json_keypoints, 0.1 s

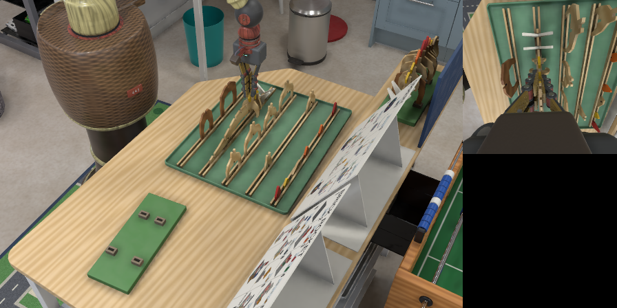R 520 234 118, 1 0 -100, 96 27 1, 5. Base. Camera 1472 -710 1171, -53 47 -71, 69 72 -3
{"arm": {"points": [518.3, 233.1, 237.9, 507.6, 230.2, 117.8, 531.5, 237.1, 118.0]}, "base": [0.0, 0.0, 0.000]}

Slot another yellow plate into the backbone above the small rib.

{"arm": {"points": [517.9, 232.8, 237.1, 499.5, 227.7, 116.9, 538.2, 238.7, 117.3]}, "base": [0.0, 0.2, 0.000]}
